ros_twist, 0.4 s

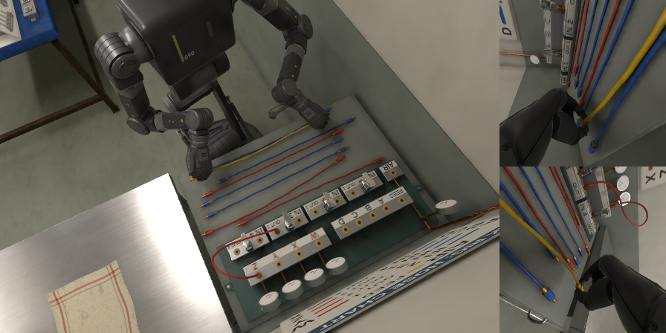R 296 -240 62, -11 -52 -85, 98 -22 1, 2, tips 16 36 124, 16 60 126, 6 45 63, -10 43 56, -22 42 51. L 407 275 25, 12 66 -74, -98 17 0, 2, tips 9 -34 123, 16 -57 125, 7 -45 63, -10 -43 56, -22 -42 51. Base. Camera 748 -270 1076, -33 18 -93, 62 79 -7

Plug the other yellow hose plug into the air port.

right_twist: {linear: {x: 0.000, y: -0.001, z: 0.000}, angular: {x: 0.00, y: 0.00, z: 0.00}}
right_gripper: {position: 0.000}
right_thumb: {thumb_x: 0.000, thumb_y: 0.000, thumb_z: 0.000}
right_index: {index_x: 0.000, index_y: 0.000, index_z: 0.000}
right_middle: {middle_x: 0.000, middle_y: 0.000, middle_z: 0.000}
right_ring: {ring_x: 0.000, ring_y: 0.000, ring_z: 0.000}
right_little: {little_x: 0.000, little_y: 0.000, little_z: 0.000}
left_twist: {linear: {x: -0.001, y: 0.002, z: -0.020}, angular: {x: 0.09, y: -0.02, z: 0.00}}
left_gripper: {position: 0.000}
left_thumb: {thumb_x: 0.000, thumb_y: 0.000, thumb_z: 0.000}
left_index: {index_x: 0.000, index_y: 0.000, index_z: 0.000}
left_middle: {middle_x: 0.000, middle_y: 0.000, middle_z: 0.000}
left_ring: {ring_x: 0.000, ring_y: 0.000, ring_z: 0.000}
left_little: {little_x: 0.000, little_y: 0.000, little_z: 0.000}
cmd_vel: {linear: {x: 0.000, y: 0.000}, angular: {z: 0.000}}
